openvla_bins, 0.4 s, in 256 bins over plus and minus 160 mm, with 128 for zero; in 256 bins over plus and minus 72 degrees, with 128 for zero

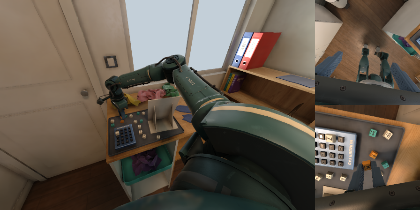R -212 63 632, 0 80 60, -68 -44 58, 18. L -375 120 114, 0 81 59, 67 -44 60, 110. Base. Head -48 36. Camera 499, 0 -81 -59

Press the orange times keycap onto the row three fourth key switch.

168 167 81 128 153 146 34 128 128 128 128 128 128 255 128 128 128 128 128
